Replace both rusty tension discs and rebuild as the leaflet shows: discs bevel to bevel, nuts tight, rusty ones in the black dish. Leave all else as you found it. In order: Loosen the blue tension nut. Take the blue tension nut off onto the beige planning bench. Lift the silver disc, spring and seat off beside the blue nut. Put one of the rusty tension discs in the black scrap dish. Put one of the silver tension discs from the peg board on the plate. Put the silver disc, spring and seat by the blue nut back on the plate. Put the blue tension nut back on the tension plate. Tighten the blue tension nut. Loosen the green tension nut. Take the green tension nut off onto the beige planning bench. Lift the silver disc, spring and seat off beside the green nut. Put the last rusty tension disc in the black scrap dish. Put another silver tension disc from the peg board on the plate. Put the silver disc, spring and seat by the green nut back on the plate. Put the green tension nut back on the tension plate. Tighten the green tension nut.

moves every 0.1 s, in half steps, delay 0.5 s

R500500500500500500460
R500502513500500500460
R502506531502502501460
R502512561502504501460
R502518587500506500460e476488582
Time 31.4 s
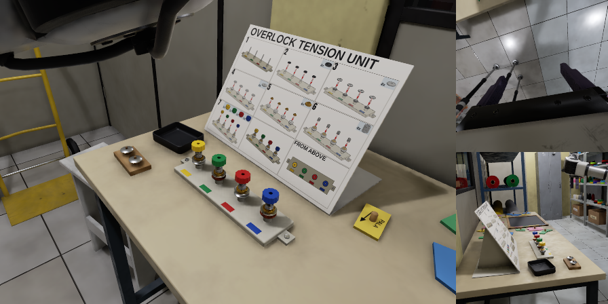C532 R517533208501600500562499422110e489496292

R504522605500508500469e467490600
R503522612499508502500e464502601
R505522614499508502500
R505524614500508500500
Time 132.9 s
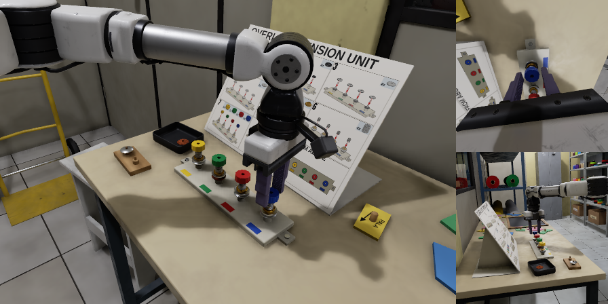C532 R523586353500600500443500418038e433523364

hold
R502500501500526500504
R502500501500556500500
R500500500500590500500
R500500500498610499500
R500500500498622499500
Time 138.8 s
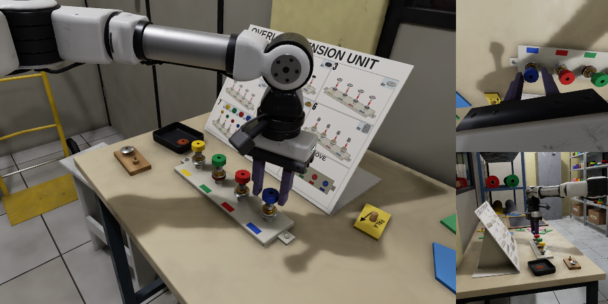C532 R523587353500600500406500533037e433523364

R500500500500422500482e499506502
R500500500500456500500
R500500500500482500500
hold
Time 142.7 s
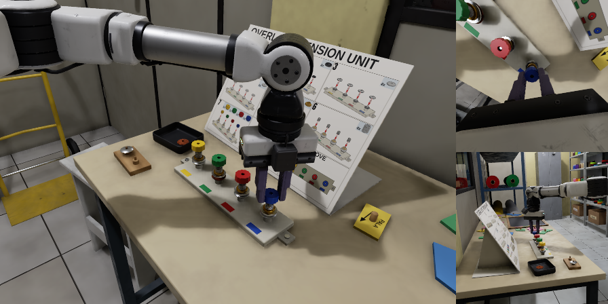C532 R523587352501600500600499506026e433524364

R499500504500552500500
R500500500500498500500
hold
hold
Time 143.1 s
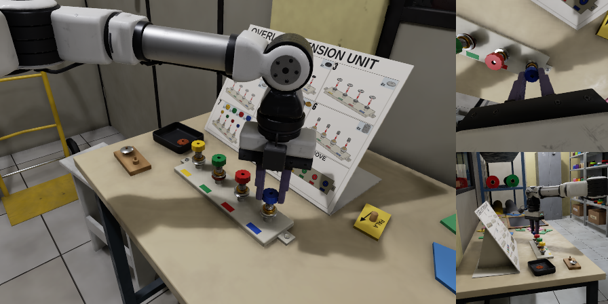C532 R523587352501600500595499468026e433524364

hold
hold
R500500500500498500514
hold
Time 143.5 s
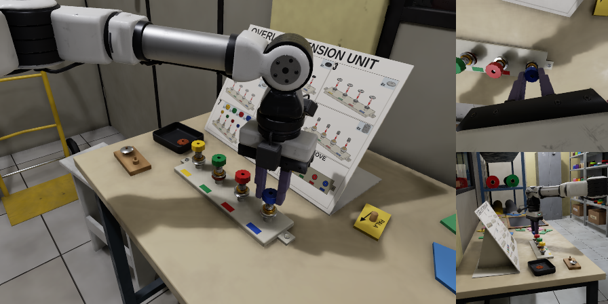C532 R523587352501600500591499459026e433523364

hold
hold
hold
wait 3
R500482500
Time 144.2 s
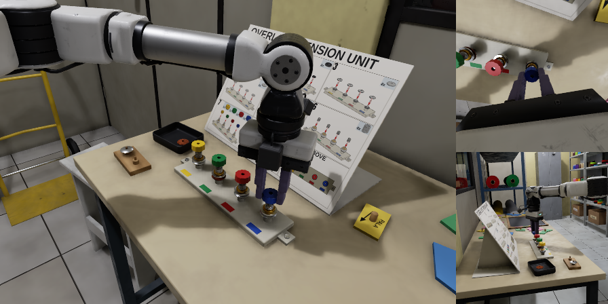C532 R523587352501600500592499460029e433523364

R498462503500502500500
R490448513500512500500
R478452526500522500500
R459468544500532500500
R446482562500540500500
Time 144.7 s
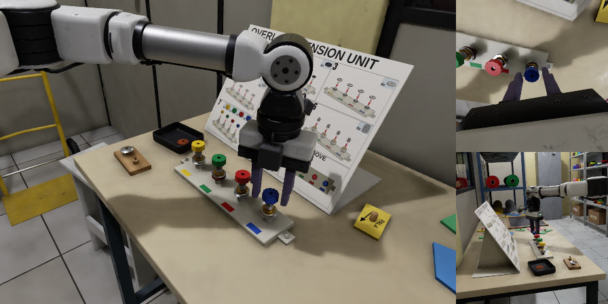C532 R523586352501600500592499460040e433523364

R435494574500542500500
R434500575500542500500
R437506570500540500500
R442508564500538500500
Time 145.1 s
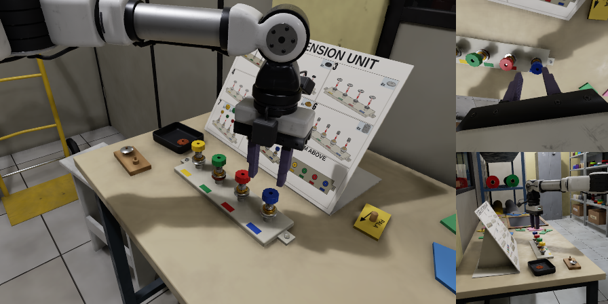C532 R519577357501600500586499448040e428518366

R458514546500530500500
R476518529500520500500
R490514513
hold
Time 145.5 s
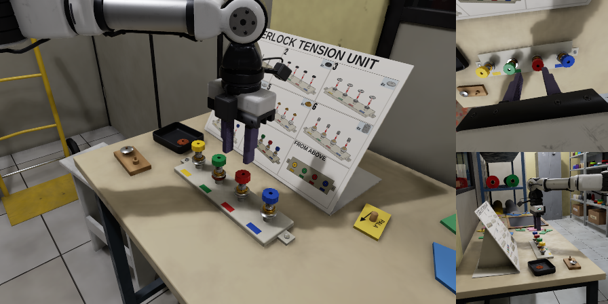C532 R506576372501600500567499426040e415519368

hold
hold
R503512500500512500500
R503526500500520500500
